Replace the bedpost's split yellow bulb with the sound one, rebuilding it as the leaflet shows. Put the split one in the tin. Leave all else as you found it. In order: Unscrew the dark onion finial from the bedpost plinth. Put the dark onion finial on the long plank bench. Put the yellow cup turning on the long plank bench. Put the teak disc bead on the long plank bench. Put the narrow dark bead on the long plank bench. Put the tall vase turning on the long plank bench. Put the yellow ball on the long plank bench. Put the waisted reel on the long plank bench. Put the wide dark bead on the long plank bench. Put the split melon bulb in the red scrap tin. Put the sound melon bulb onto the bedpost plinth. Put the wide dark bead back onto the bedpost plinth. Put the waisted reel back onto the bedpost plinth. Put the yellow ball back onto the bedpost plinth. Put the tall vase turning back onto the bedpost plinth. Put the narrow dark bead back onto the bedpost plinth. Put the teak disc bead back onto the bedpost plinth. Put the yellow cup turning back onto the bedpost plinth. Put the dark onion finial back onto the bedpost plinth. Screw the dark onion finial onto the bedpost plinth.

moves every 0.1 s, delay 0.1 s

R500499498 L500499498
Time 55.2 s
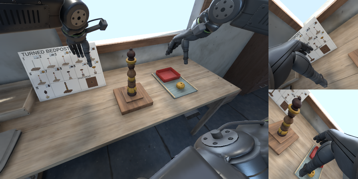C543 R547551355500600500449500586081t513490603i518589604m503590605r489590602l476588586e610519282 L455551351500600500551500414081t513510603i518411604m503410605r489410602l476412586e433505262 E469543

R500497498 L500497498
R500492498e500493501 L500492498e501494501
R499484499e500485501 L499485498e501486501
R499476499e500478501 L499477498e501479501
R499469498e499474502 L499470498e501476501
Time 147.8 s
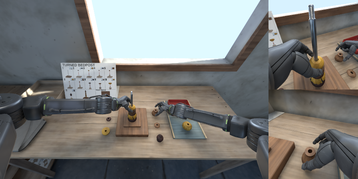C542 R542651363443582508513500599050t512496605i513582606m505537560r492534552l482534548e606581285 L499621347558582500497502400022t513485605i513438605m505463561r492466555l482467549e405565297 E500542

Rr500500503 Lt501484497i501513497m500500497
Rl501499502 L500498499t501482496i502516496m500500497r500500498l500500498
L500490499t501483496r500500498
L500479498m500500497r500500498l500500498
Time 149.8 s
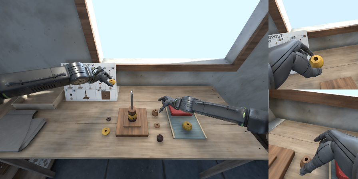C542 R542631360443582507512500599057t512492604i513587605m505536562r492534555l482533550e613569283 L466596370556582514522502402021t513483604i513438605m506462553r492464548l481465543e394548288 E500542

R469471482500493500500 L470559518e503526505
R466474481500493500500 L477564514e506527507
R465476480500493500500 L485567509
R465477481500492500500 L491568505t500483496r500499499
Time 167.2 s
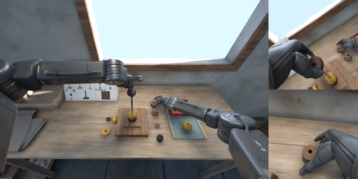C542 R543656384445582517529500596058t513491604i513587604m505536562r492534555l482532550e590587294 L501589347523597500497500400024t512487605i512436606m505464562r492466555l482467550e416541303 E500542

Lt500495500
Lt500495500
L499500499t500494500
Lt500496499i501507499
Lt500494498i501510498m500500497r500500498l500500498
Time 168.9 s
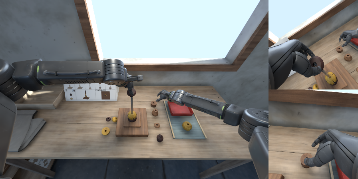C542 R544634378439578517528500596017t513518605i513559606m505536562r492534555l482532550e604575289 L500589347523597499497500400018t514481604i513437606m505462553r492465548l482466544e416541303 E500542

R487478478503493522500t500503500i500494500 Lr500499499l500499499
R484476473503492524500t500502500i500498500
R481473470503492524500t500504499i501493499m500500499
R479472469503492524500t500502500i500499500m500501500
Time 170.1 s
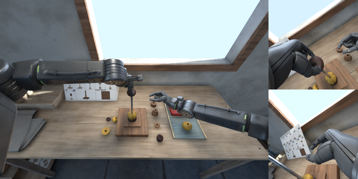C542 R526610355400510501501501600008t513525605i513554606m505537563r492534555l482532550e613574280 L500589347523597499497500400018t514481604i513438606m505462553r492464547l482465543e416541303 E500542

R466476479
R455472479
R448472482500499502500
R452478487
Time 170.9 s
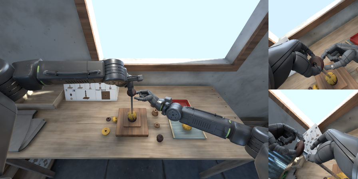C542 R504598347400500497497500600008t513525605i513554606m505537563r492534555l482532550e605590280 L501589347523597499497500400018t514481604i513438606m505462553r492464547l482465543e416541303 E500542

R485498497
R488499498e493500507
Re495500505
hold
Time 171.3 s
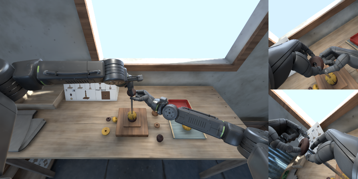C542 R500598347400500497497500600008t513525605i513554606m505537563r492534555l482532550e603591282 L501589347523597499497500400018t514481604i513438606m505462553r492464547l482465543e416541303 E500542

hold
hold
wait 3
R498498497
hold
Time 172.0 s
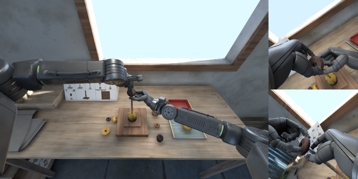C542 R499598347400500497497500600008t513525605i513554606m505537563r492534555l482532550e603590282 L501589347523597499497500400018t514481604i513438606m505462553r492464547l482465543e416541303 E500542

hold
hold
hold
Lt499495499i500509498
L499499499t500498500i500503500
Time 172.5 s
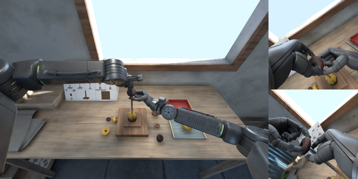C542 R499598347400500497497500600008t513525605i513554606m505537563r492534555l482532550e603590282 L501589347523597499497500400018t514481604i513437606m505462553r492464547l482465543e416541303 E500542

Lt500501500i500499500
L499500499t500502500
Lt500502500i501498500
L499499499t499503500i500498500
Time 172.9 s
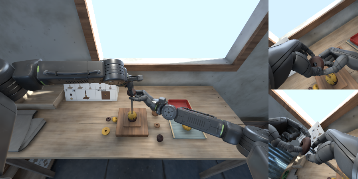C542 R499598347400500497497500600008t513525605i513554606m505537563r492534555l482532550e603590282 L500589347523597499497500400021t514483604i513435606m505462553r492464547l482465543e416541303 E500542

L497499499500500495500t499506500i500495499m500500501r500501501l500501501
L495499499500500490500t499514500i500491499m500501505r500501504
L491500499500500484500t499515500i499488499m500501506r500501503l500501504
L489501499500500480500t500510500m500501506r500501506e469517484
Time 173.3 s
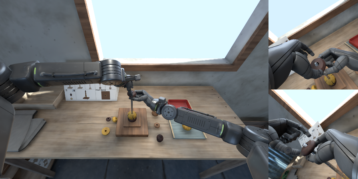C542 R499598347400500497497500600008t513525605i513554606m505537563r492534555l482532550e603590282 L499589347534594499497500400040t513497604i513424605m505464558r492465551l482466545e412543302 E500542

L488501499500500477500i500496500m500500504
L487501499500500476500t500501500i500499500m500500503r500501504l501501503
L488501499500500476500
L488501499500500476500
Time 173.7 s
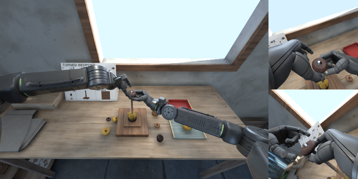C542 R499598347400500497497500600008t513525605i513554606m505537563r492534555l482532550e603590282 L496589347555583499497501400043t513499604i513422605m505464562r492466555l482467548e401550295 E500542

L488501499500500475500l500500501
L488502499500500476500l500500501
L489502499500500478500l500500501
L491502499500500482500
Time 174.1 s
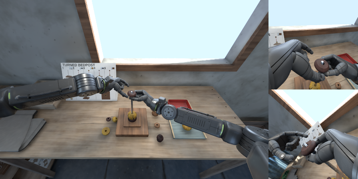C542 R499598347400500497497500600008t513525605i513554606m505537563r492534555l482532550e604590282 L493589348575566499497501400043t513499604i513422605m505464562r492467555l482467550e394559288 E500542

L494501499500500488500
hold
hold
hold
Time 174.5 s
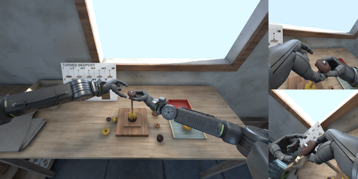C542 R499598347400500497497500600008t513525605i513554606m505537563r492534555l482532550e604590282 L492589348582557498497501400043t513499604i513422605m505464562r492467555l482467550e391561285 E500542

hold
R500499499
hold
L501499499
L502499499
hold
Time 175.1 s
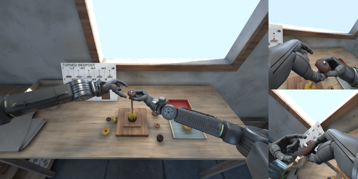C542 R499598347400500497497500600008t513525605i513554606m505537563r492534555l482532550e603590282 L492589348582557498497501400043t513499604i513422605m505464562r492467555l482467550e391561285 E500542

hold
hold
L504501499500500505500
L508502498500500510500e510491512
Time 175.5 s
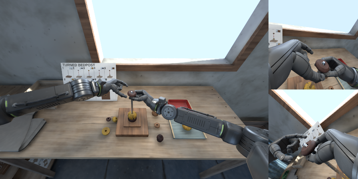C542 R499598347400500497497500600008t513525605i513554606m505537563r492534555l482532550e604590282 L493589348580559498497501400043t513499604i513422605m505464562r492467555l482467550e392561286 E500542

L513503498500500516500e515486518
L516504498500500520500e520484522
L516504498500500520500e522484523
L513503498500500517500
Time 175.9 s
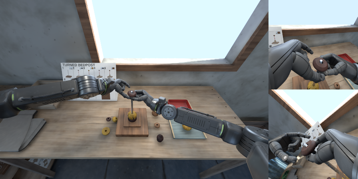C542 R499598347400500497497500600008t513525605i513554606m505537563r492534555l482532550e603590282 L497591348568573498497500400043t513499604i513422605m505464562r492467555l482467550e397557292 E500542

L509502498500500511500
hold
L501500499
hold
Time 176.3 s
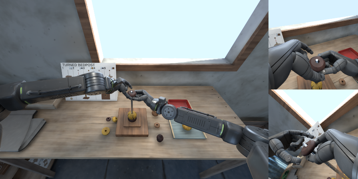C542 R499598347400500497497500600008t513525605i513554606m505537563r492534555l482532550e603590282 L498592347561579498497500400043t513499604i513422605m505464562r492467555l482467550e401554295 E500542

hold
hold
L502501498t500498500i500503500
L503503498t500495500i500507500
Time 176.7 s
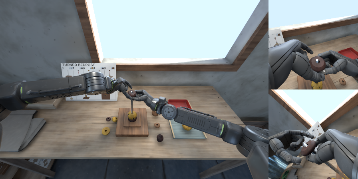C542 R499598347400500497497500600008t513525605i513554606m505537563r492534555l482532550e603590282 L499592347561579498497500400043t513498604i513423605m505464562r492467555l482467550e401554295 E500542

L503503498t500495500
L502502499t500495500i500506500
L501501499t500496500i500506500
Lt500496500i500506500
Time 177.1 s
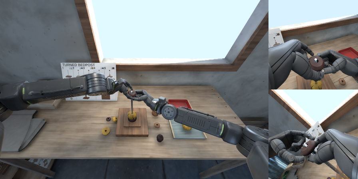C542 R499598347400500497497500600008t513525605i513554606m505537563r492534555l482532550e603590282 L499593347561579498497500400032t513492604i513432605m505464562r492467555l482467550e402555296 E500542

Lt500496500i500505500
Lt500496500i500505500
Lt500498500i500501500
Lt500494500i500506500m500500499r500500499l500500499
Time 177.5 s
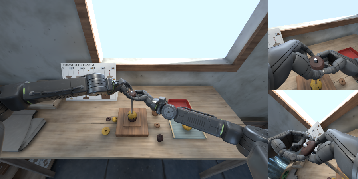C542 R499598347400500497497500600008t513525605i513554606m505537563r492534555l482532550e603590282 L499593347561579498497500400029t513490604i513434605m505464562r492467555l482467550e402555296 E500542

Lt501491499i501509499m500500497r500500497l500500498
Ll501500498
Lt500490499i501510498m500500497l501500498
Lm500500497r500500498l501500498
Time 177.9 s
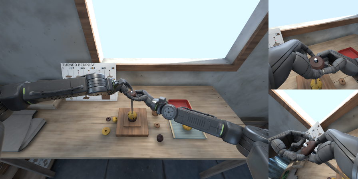C542 R499598347400500497497500600008t513525605i513554606m505537563r492534555l482532550e603590282 L499593347561579498497500400027t513489604i513435605m505464559r492467552l483467547e402555296 E500542

Li501510499r500500498l500500498
Lm500500497r500500498l500500498
R500501498t500496500i500504500 L500497499
R500504498t500490500i500510500 L500494499m500500498r500500498l500499498
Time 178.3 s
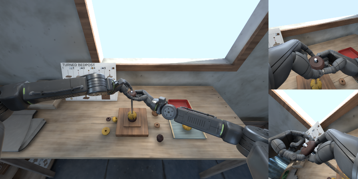C542 R499598347400500497497500600009t513524605i513555606m505537563r492534555l482532550e603590282 L499593347561579498497500400027t512489604i513435605m505464555r492467550l483467545e402555296 E500542

R502506498t500485500i500515500 L500489499
R507507499t500483500i500517500 L500484499t501490499m500499498r500499498
R514512500t500482500i500518500e505502493 L500478499
R523519500t500482499i500517499e511485499 L501472498
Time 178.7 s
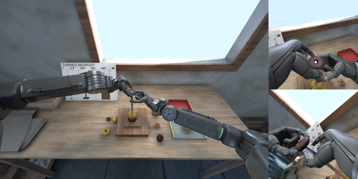C542 R501601347400500497497500600038t513505605i513575606m505537563r492534555l482532550e604593280 L499588347561579498497500400028t513489604i513435605m505463553r492466548l482466544e402553296 E500542

R525521499500500497500t500486498i500513498e514478502 L495470502501499500500
R520517498501500491500t500492499 L486470508501497500500r499499499l500499499
R513513499501500486500 L473481516501494500500
R508510499501500482500 L461496523501492499500e485499486
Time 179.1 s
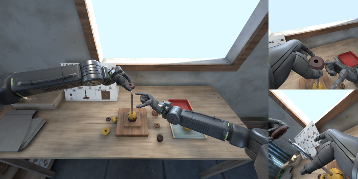C542 R508607347400507498498499600058t513491604i513587604m505537563r492534555l482532550e608588279 L496579350561579501500501400028t513489604i513435605m505463553r492465548l482465543e400548294 E500542

R506510499500500481500 L452512529501490498500e483507484
R507512498500500480500 L447522532501490498500
R509514499501500480500 L446530533501489498500
R510515500501500480500 L448535532501488498500
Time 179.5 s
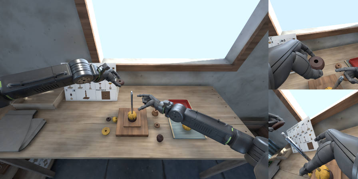C542 R511612347404529497497500600058t513492604i513588604m505537563r492534555l482532550e608595274 L480585361562578508511502401028t513489604i513435605m505463553r491465547l482465543e394552289 E500542

R510515500501500481500 L452542529501488498500
R510515500501500481500 L457549526502488499500
R509514499501500481500 L463556522502490499500e499524497
R508512499501500480500 L470562518
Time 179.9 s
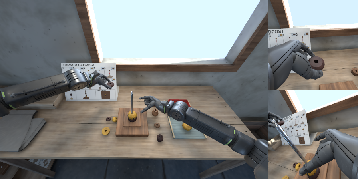C542 R515618348413549498497500600058t513492604i513588604m505537563r492534555l482532550e608595273 L465601371562576517524502403028t513489604i513436605m505463553r491465547l482465543e391560286 E500542

R506510499501501480500 L478566513
R504509499501501480500 L485569509
R502509500501500480500 L491571505
R501508499501500480500 L496572501
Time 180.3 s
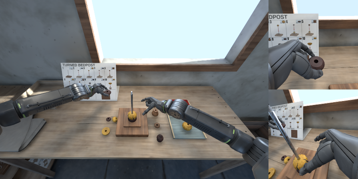C542 R517622348427568499498499600058t513492604i513588604m505537563r492534555l482532550e607594275 L459623375562576519526503404028t513489604i513436605m505463553r491465547l482465543e394570286 E500542

R500510499500500482500 L499572499
R498514499500500485500 L500572498
R489519499500500489500 L501567498
R477522498 L501559498
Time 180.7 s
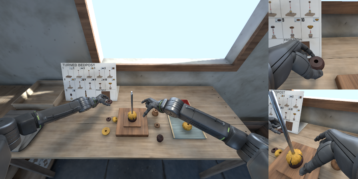C542 R516627348440580499497500600058t513492604i513588604m505537563r492534555l482532550e603595279 L458647375562576519526503403028t513489604i513436605m505463553r491465547l482465543e400584286 E500542

R470521498 L501546499
R472515498 L501532499
R479508498 L501518499
L501509498
